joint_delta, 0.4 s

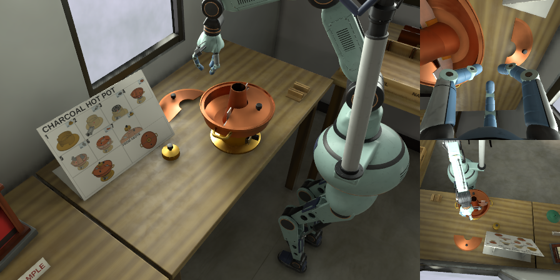R joints -18 19 87 -3 62 43, 507 165 1095, 8 3 -100, 91 -40 7, 34, tips 0 -25 147, 21 12 146, -21 13 146. Torso joints 282. Base. Camera -180 1103 1888, 41 -57 -71, -81 -59 0

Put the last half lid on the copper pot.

R525636385499460591500i500500500m500500500 B500500500
